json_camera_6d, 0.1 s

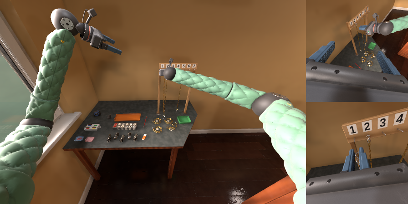R 99 -256 859, -7 -34 94, 100 -3 6, 12. L -206 -305 561, 68 5 73, 48 73 -49, 110. Camera 819, 0 -83 -55
{"right": {"position": [0.099, -0.256, 0.859], "rotation": [-0.011, -0.938, -0.346, 0.998, -0.034, 0.060], "gripper": 0.012}, "left": {"position": [-0.206, -0.305, 0.561], "rotation": [0.560, -0.680, -0.473, 0.477, 0.732, -0.487], "gripper": 0.110}}

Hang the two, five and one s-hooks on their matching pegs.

{"right": {"position": [0.087, -0.259, 0.863], "rotation": [-0.007, -0.929, -0.369, 0.999, -0.022, 0.037], "gripper": 0.000}, "left": {"position": [-0.209, -0.305, 0.562], "rotation": [0.560, -0.680, -0.474, 0.477, 0.732, -0.487], "gripper": 0.110}}
